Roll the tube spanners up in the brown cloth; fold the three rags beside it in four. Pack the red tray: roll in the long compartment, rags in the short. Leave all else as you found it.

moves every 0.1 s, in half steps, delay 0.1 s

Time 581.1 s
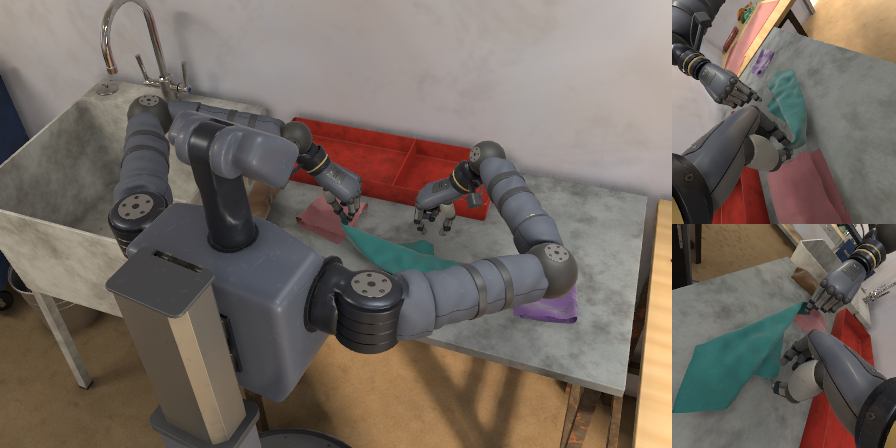C544 R537771529502600500401502517014t515527624i515567626m507544575r490540566l478539560e577723453 L490769542507599512412500548000t515459623i517446625m507455563r490457556l478458551e389706558

R482516509500488500500
R485516508500488500500e491500521
R487516505500488500500
R489514505500490500500
R491518504500490500500
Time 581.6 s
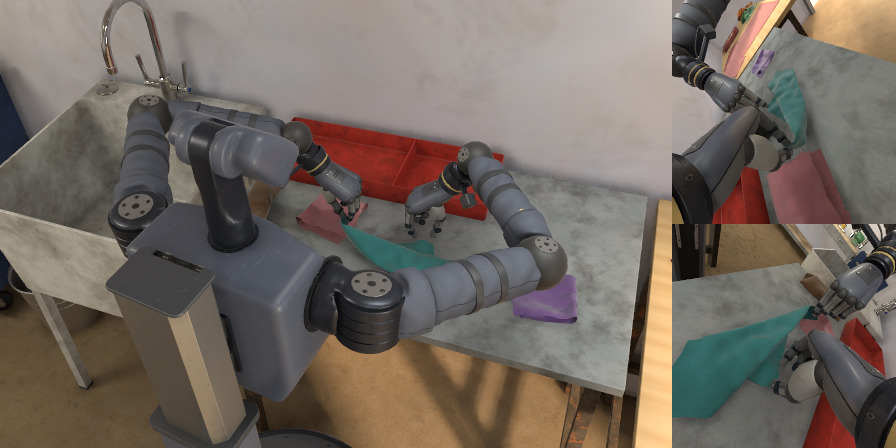C544 R533775531502600500400502505014t515527624i515567626m507544575r490540566l478539560e574724458 L490769542507599512412500548000t515459623i517446625m507455563r490457556l478458551e389706558

R493520504500490500500
R493520504500492500500
R495520503500494500500
R496520501500494500500
R498516500500494500500
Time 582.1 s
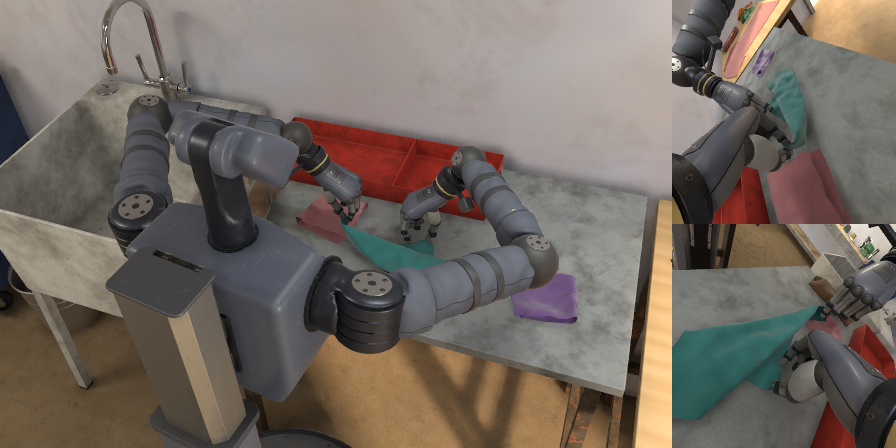C544 R531781533502600500400502498014t515527624i515567626m507544575r490540566l478539560e572727461 L490769542507599512412500548000t515459623i517446625m507455563r490457556l478458551e389706558

R498508500
hold
R500500500
hold
Ri499500499
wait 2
R500502500
